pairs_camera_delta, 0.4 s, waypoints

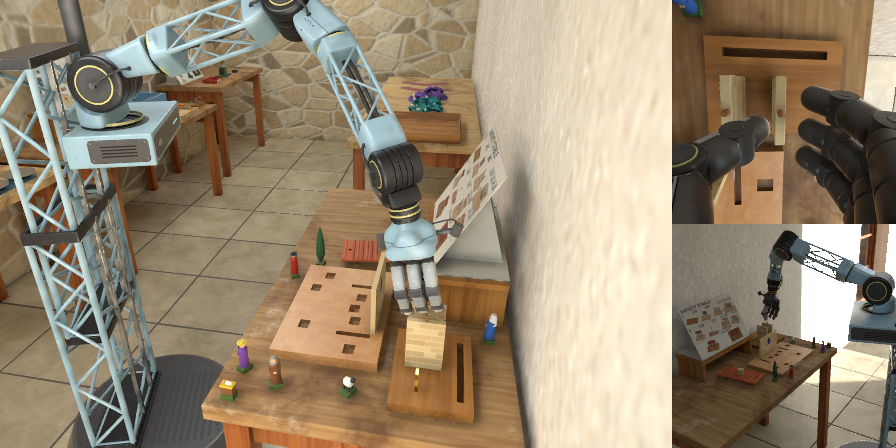R 178 151 1016, 24 92 30, -24 36 -90, 25, tips 0 -25 176, 30 23 179, 0 23 178, -30 23 178. Camera 789, -2 -90 -45

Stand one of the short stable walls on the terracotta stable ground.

position x=+4 y=+53 z=+27 rotation rx=+0.3 ry=+0.0 rz=-0.5 grip=-1 thumb thumb_x=+0 thumb_y=+0 thumb_z=+0 index index_x=+0 index_y=+0 index_z=+0 middle middle_x=+0 middle_y=+0 middle_z=+0 ring ring_x=+0 ring_y=+0 ring_z=+0
